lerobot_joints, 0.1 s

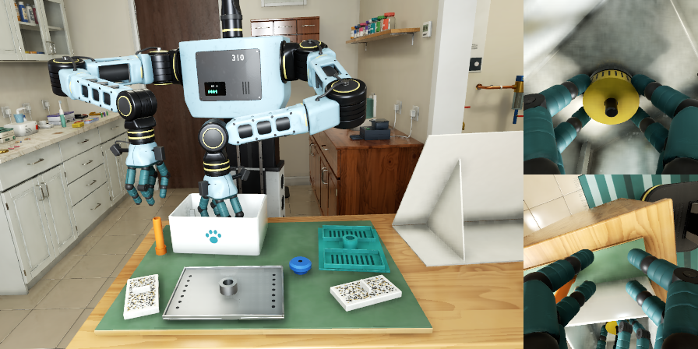R joints 89 40 -102 111 -96 78 76, 423 -118 116, 0 0 -100, -100 8 0, 31, tips 18 -23 131, 19 24 131, -19 24 131, -19 -24 131. L joints 69 28 -91 100 -111 82 129, 422 61 45, 1 0 -100, 57 82 1, 37, tips 19 26 130, 19 -26 131, -19 -27 130, -19 27 131. Torso joints 778. Base. Camera 1170 359 416, -93 -24 -29, -24 97 -4
{"right_j1.pos": 88.6, "right_j2.pos": 39.9, "right_j3.pos": -101.7, "right_j4.pos": 110.5, "right_j5.pos": -95.5, "right_j6.pos": 78.3, "right_j7.pos": 75.8, "right_grip.pos": 28, "right_thumb_x.pos": 18.2, "right_thumb_y.pos": -23.4, "right_thumb_z.pos": 131.4, "right_index_x.pos": 18.6, "right_index_y.pos": 23.7, "right_index_z.pos": 131.0, "right_middle_x.pos": -18.6, "right_middle_y.pos": 23.8, "right_middle_z.pos": 131.3, "right_ring_x.pos": -18.6, "right_ring_y.pos": -23.8, "right_ring_z.pos": 131.1, "left_j1.pos": 68.6, "left_j2.pos": 28.2, "left_j3.pos": -91.5, "left_j4.pos": 100.0, "left_j5.pos": -111.4, "left_j6.pos": 82.1, "left_j7.pos": 129.1, "left_grip.pos": 33, "left_thumb_x.pos": 19.2, "left_thumb_y.pos": 26.3, "left_thumb_z.pos": 130.1, "left_index_x.pos": 18.6, "left_index_y.pos": -26.4, "left_index_z.pos": 130.9, "left_middle_x.pos": -18.6, "left_middle_y.pos": -26.7, "left_middle_z.pos": 130.5, "left_ring_x.pos": -18.6, "left_ring_y.pos": 27.1, "left_ring_z.pos": 130.7, "t1.pos": 777.7, "forward.pos": 0.0, "left.pos": 0.0, "turn_left.pos": 0.0}

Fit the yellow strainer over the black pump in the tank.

{"right_j1.pos": 89.5, "right_j2.pos": 33.7, "right_j3.pos": -99.5, "right_j4.pos": 102.8, "right_j5.pos": -92.6, "right_j6.pos": 80.3, "right_j7.pos": 73.9, "right_grip.pos": 28, "right_thumb_x.pos": 18.2, "right_thumb_y.pos": -23.6, "right_thumb_z.pos": 131.5, "right_index_x.pos": 18.6, "right_index_y.pos": 24.5, "right_index_z.pos": 131.2, "right_middle_x.pos": -18.6, "right_middle_y.pos": 24.2, "right_middle_z.pos": 131.4, "right_ring_x.pos": -18.6, "right_ring_y.pos": -23.6, "right_ring_z.pos": 131.2, "left_j1.pos": 68.9, "left_j2.pos": 28.3, "left_j3.pos": -91.3, "left_j4.pos": 100.3, "left_j5.pos": -111.2, "left_j6.pos": 82.5, "left_j7.pos": 129.3, "left_grip.pos": 40, "left_thumb_x.pos": 19.2, "left_thumb_y.pos": 32.8, "left_thumb_z.pos": 130.1, "left_index_x.pos": 18.6, "left_index_y.pos": -32.9, "left_index_z.pos": 130.8, "left_middle_x.pos": -18.6, "left_middle_y.pos": -33.1, "left_middle_z.pos": 130.4, "left_ring_x.pos": -18.6, "left_ring_y.pos": 33.1, "left_ring_z.pos": 130.7, "t1.pos": 777.6, "forward.pos": 0.1, "left.pos": -0.1, "turn_left.pos": 0.0}
